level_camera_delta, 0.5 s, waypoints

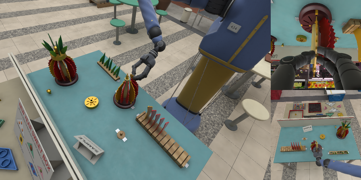R 79 611 645, -56 58 -59, 71 -4 -71, 0, tips 0 -11 176, 15 10 178, -15 10 178. Base. Camera 813, 10 76 65, 99 -13 0

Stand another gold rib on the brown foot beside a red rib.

R499503500500502500500t500509496i500491496m500491496 B500500500
